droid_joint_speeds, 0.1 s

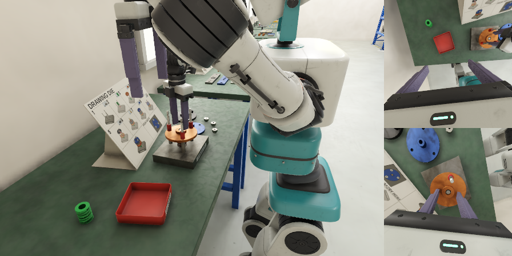R joints 101 23 -96 103 -80 86 22, 416 -56 974, 0 0 -100, -83 56 0, 56. L joints 145 46 -106 96 131 -110 53, 366 238 1236, 0 0 -100, 0 -100 0, 128. Torso joints 368. Base. Camera 111 724 1394, 28 -84 -47, -96 -29 -5

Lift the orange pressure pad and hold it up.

[-0.10, -0.02, -0.08, -0.01, -0.11, -0.09, 0.06, 0.56, 0.00, 0.00, 0.00, 0.00, 0.00, 0.00, 0.00, 0.00, 0.000, 0.000, 0.000, 0.00]
